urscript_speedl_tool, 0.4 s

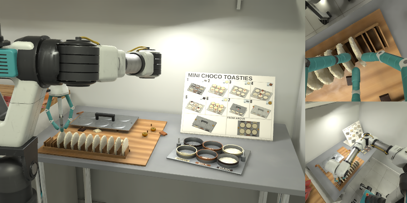R -371 559 1290, 0 100 0, -31 0 95, 22, tips 0 -17 200, 15 9 200, -15 8 200. Base. Camera 1421, 0 32 95, 100 -1 0

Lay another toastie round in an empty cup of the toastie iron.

speedl(in_tool([0.001, -0.001, 0.043, 0.00, 0.00, 0.02]), a=5)
rq_move(223)
set_thumb([0.000, 0.000, 0.000])
set_index([0.000, 0.000, 0.000])
set_middle([0.000, 0.000, 0.000])
set_base([0.000, 0.000, 0.000])
